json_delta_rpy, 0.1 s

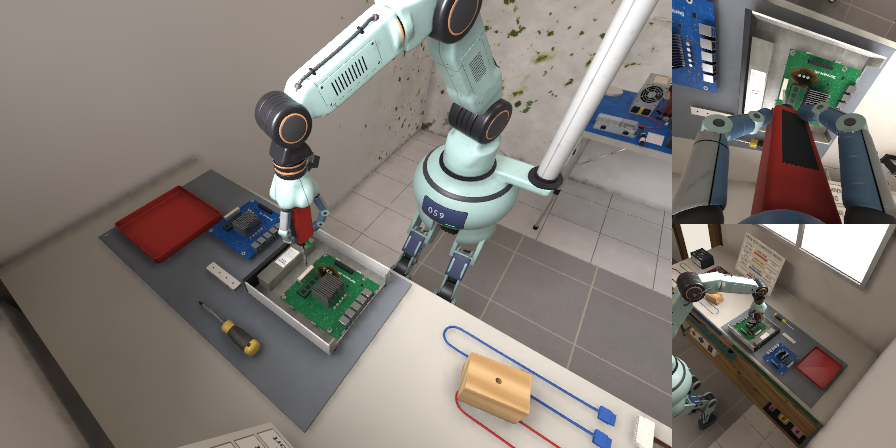R 518 -160 183, 1 2 -100, 26 97 2, 38, tips 0 -22 145, 24 12 145, -28 14 146. Base. Camera 850 212 703, -54 -44 -72, -61 79 -3

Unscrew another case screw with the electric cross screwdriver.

{"arm": {"position": {"x": -19.2, "y": 0.0, "z": -0.7}, "rotation": {"roll": 0.0, "pitch": -0.2, "yaw": 0.0}, "grip": 0.16}}
